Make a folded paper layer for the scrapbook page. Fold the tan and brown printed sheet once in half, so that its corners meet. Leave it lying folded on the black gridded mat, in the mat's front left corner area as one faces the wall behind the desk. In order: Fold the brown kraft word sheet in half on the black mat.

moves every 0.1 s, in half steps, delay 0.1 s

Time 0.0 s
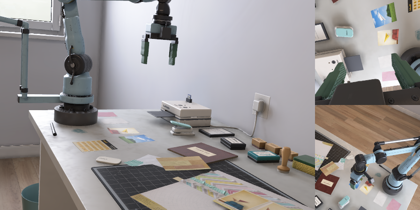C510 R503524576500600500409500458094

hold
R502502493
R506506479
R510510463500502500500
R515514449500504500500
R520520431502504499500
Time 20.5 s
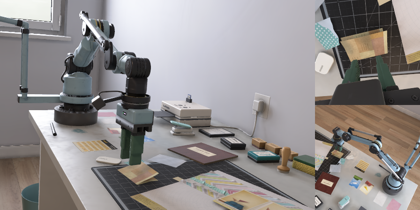C510 R490574467500600500545500411036

R511502507500600500505
R511506507500608500500
R508510506500610500504
R508510506500608500500
R507512505500606500504
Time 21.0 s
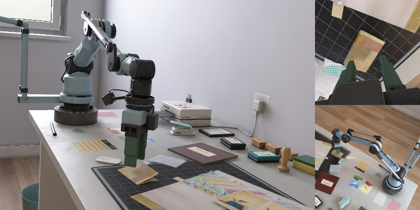C510 R493575469500600500462500408050

R503514503502588499500
R501516502502568499500
R500522500500538500500
R500530500
R500532500
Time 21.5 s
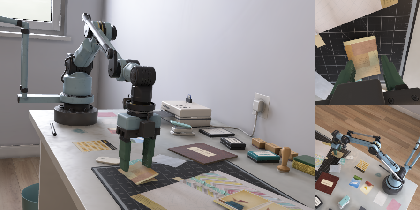C510 R493579469500600500417500444054

R500526500500500500500
R500518500
R500514500500500500490
R499514498500500500490
R496516495500500500490
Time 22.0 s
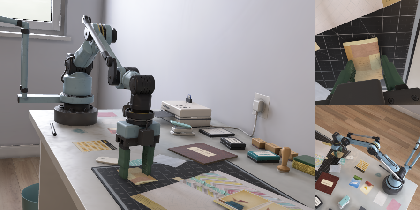C510 R493584469500600500417500445054

R493516495
R492516494
R492516494497500503490
R492516494498500504490
R495516497
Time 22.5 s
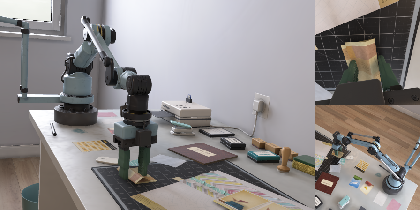C510 R492584468502600501417502445041

R496516498498500504493
R496516498497500503500
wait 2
R499514498
R500512500498500504510
R500502500498500504504
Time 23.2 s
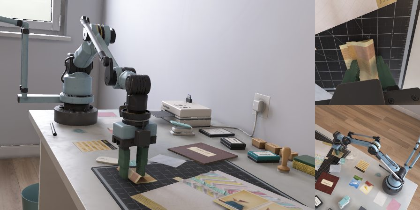C510 R492584468501600501417502445036

R501492502498500501510
R503478500
R503466500498494501518
R501468502498470501500
R498474501500442500518
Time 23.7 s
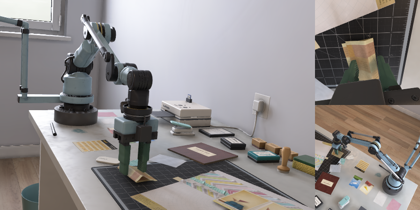C510 R492580468500600500417500444040

R496480498500414500500
R495482497500396500506
R493486495500388500500
R492488494500386500505
R489496493500388500500
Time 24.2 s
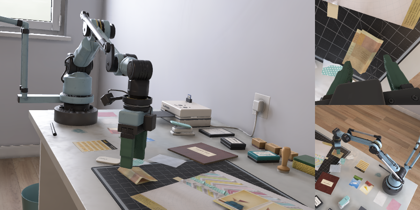C510 R491575468500600500475500403064

R489502493500394500500
R492506494500416500500
R497506497500440500500
R499506498500468500500
R500504500500488500503
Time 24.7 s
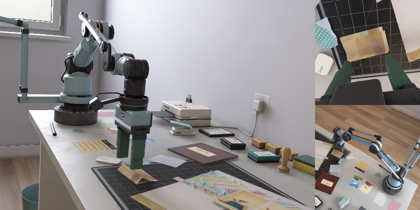C510 R489575466500600500551500414069

hold
hold
hold
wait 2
R500516500
R500532500
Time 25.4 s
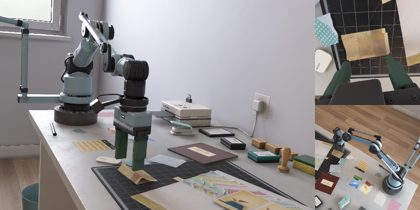C510 R489575466500600500555500417072

R504536502500502500500
R505530503
R505524503
R504522502498500501497
R503516500498500501509
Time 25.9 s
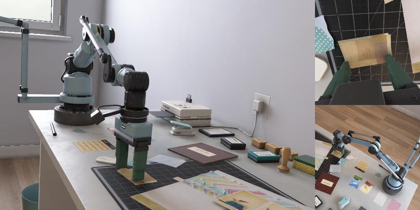C510 R490582467500600500554500416073

R501512502500500500490
R501510502
R500512500
hold
R500514500500500500490
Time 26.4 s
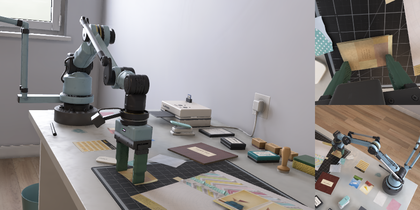C510 R490584467500600500554500416070

R500516500500500500490
R500516500500500500490
R500516500500500500490
R501514502498500501490
R501512502498500501490
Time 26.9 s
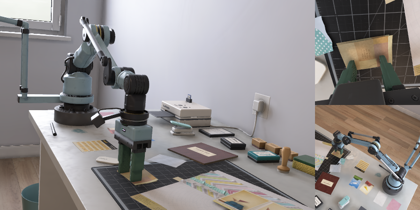C510 R490584467501600500554500416048

R500510500500500500490
R502504499500500500490
R502496499500500500490
R500494500500500500490
R500496500500500500490
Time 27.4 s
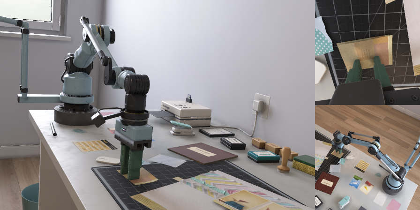C510 R490583467500600500554500416027

R500500500500500500493
hold
R500500500500500500503
hold
hold
R500480500500500500509
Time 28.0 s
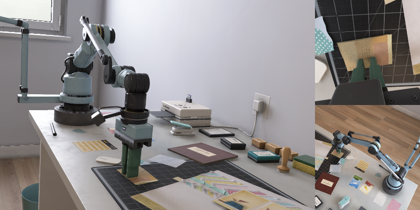C510 R490583467500600500554500416013

R500456503500500500525
R498428507
R493412514500500500524
R486406527
R481410539500500500523
